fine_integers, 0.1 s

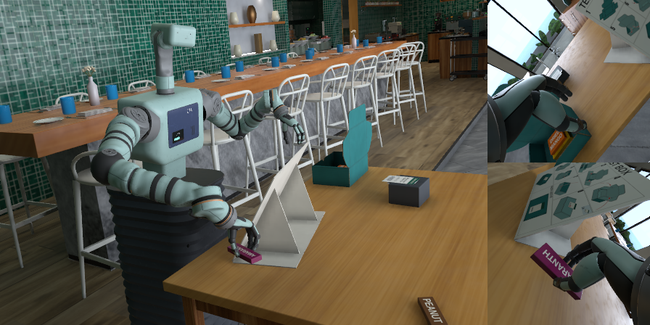R 517 -362 88, 2 5 -100, 39 92 5, 30, tips 13 16 105, 18 59 105, 3 59 105. L 359 361 204, 8 -2 -100, -96 25 -8, 50, tips 12 -8 105, 18 -70 105, 4 -70 105. Base. Camera 1120 -1356 642, -49 83 -26, 87 48 -10
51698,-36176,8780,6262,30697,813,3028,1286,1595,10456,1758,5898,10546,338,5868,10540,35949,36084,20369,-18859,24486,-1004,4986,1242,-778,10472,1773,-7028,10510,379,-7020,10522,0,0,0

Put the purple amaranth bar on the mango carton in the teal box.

51350,-36321,10809,7175,30412,865,1573,1392,2837,10213,1734,5245,10398,352,5275,10346,35927,36104,20358,-18861,24487,-1003,4995,1244,-762,10470,1771,-6941,10583,382,-7019,10518,7,-12,-2
